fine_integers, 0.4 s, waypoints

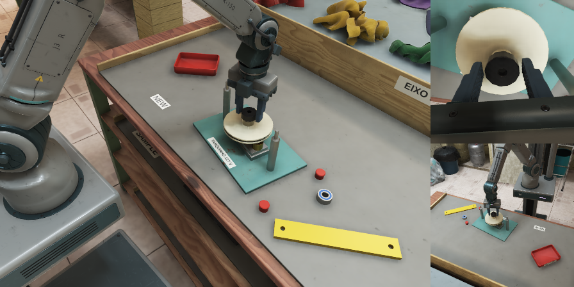R 538 -176 126, 1 0 -100, 17 -99 0, 48. Base. Camera 15 -579 661, 50 51 -70, 71 -70 0
53819,-17553,12648,-31289,-2631,-116,4850,0,0,0

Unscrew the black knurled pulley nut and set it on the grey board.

53784,-17508,12627,-29587,10630,-113,4850,2,0,-1
